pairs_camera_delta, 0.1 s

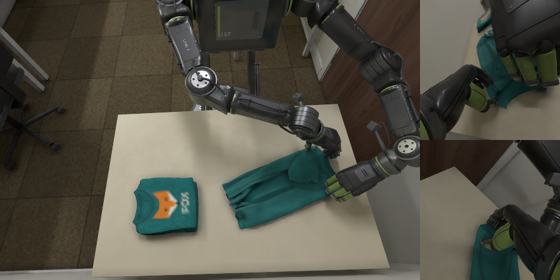R 362 27 798, 6 51 86, 100 -9 -2, 39, tips 15 19 125, 21 74 125, 4 74 126, -13 75 122, -28 76 109. L 400 140 746, -1 47 88, 94 -30 17, 37, tips 15 -21 124, 21 -73 125, 4 -73 125, -13 -74 122, -28 -76 110. Base. Camera 780, -4 -44 -90

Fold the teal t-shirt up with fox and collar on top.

R: position x=-1 y=+2 z=+5 grip=-1 thumb thumb_x=+0 thumb_y=+1 thumb_z=+0 index index_x=+0 index_y=+0 index_z=+0 middle middle_x=+0 middle_y=-1 middle_z=+0 ring ring_x=+0 ring_y=-1 ring_z=+0 little little_x=+0 little_y=-1 little_z=+0 | L: position x=+0 y=+2 z=+5 thumb thumb_x=+0 thumb_y=+0 thumb_z=+0 index index_x=+0 index_y=+0 index_z=+0 middle middle_x=+0 middle_y=+0 middle_z=+0 ring ring_x=+0 ring_y=+1 ring_z=+0 little little_x=+0 little_y=+0 little_z=+0 | base forward=+0 left=+0 turn_left=+0.0
